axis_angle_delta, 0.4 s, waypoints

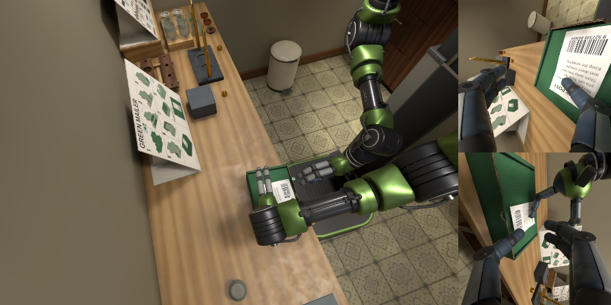R 353 92 925, 90 2 -43, 43 1 90, 31, tips 0 -25 146, 12 23 147, -12 23 147. L 472 62 910, -26 -84 -47, -12 51 -85, 89, tips 0 53 145, 12 -53 147, -12 -53 147. Base. Camera 629 297 1619, -9 -47 -88, -97 25 -4

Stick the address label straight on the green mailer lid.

right position: 7.1 -0.4 0.2; rotation: -0.06 0.95 0.32 2.9; gripper: 3.1; thumb: 0.0 0.0 0.0; index: 0.0 0.1 0.0; middle: 0.0 -0.1 0.0
left position: -0.1 0.1 -0.9; rotation: -0.65 -0.76 0.01 0.4; gripper: 12.0; thumb: 0.0 3.2 -1.0; index: 0.0 0.0 0.0; middle: 0.0 -0.1 0.0
base: 0.0 0.0 0.0
